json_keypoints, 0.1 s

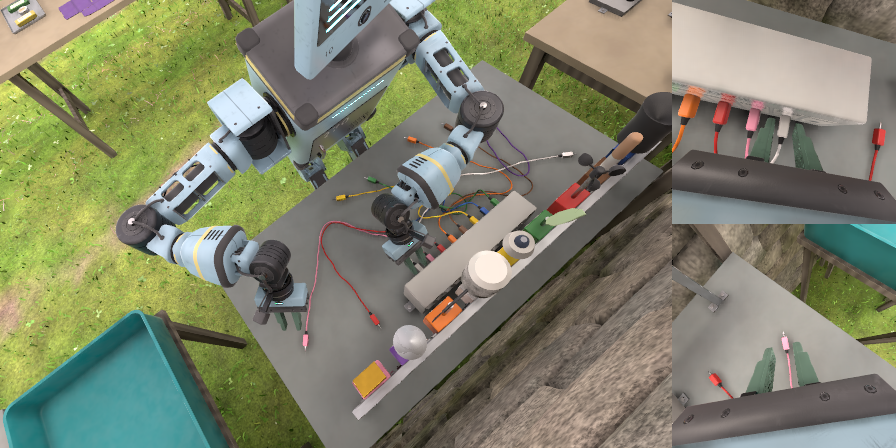R 443 -468 138, 38 -31 -87, -63 -78 0, 26. L 518 -118 57, 51 1 -86, 1 -100 0, 26. Base. Camera 680 -348 972, -40 14 -90, 61 78 -16
{"right": {"points": [396.8, -431.2, 242.0, 457.0, -450.5, 137.5, 428.4, -486.1, 137.5]}, "left": {"points": [457.5, -119.2, 160.5, 518.5, -140.9, 56.9, 517.9, -95.1, 57.1]}, "base": [0.0, 0.0, 0.000]}

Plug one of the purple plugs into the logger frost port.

{"right": {"points": [396.5, -431.2, 242.2, 456.8, -450.5, 137.7, 428.1, -486.1, 137.8]}, "left": {"points": [436.8, -112.7, 189.9, 496.5, -137.9, 86.3, 498.6, -92.3, 86.5]}}
